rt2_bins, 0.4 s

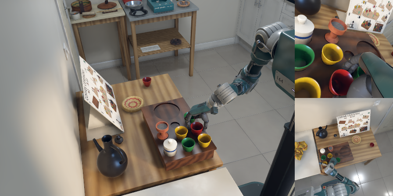R 365 -155 964, 6 12 -99, 74 -67 -3, 49, tips 15 13 125, 24 77 126, 6 76 125, -10 43 55, -22 42 51. Base. Camera 775 615 1836, -19 -76 -63, -96 28 -6

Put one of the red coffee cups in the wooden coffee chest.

0 128 128 128 128 128 128 109 128 126 128 128 132 128 128 132 128 128 128 128 128 128 128 128 128 128
